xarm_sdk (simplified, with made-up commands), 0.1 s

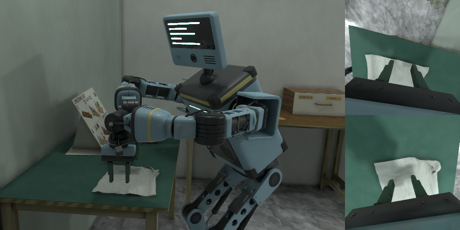R 504 6 851, 0 0 -100, -87 49 0, 45. L 606 197 848, -1 0 -100, 87 -49 -1, 46. Base. Camera 898 1194 1316, -43 -88 -22, -90 43 3
right.set_servo_cartesian([504.2, 5.8, 851.1, -179.9, -0.1, -119.1])
right.set_gripper_position(347)
left.set_servo_cartesian([606.2, 197.2, 848.4, -179.2, 0.3, 60.9])
left.set_gripper_position(354)
base.move(0.0, 0.0, 0.0)

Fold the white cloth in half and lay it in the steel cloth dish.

right.set_servo_cartesian([492.7, 8.1, 844.6, -179.9, -0.1, -119.9])
left.set_servo_cartesian([597.2, 192.9, 842.4, -179.4, 0.5, 60.6])
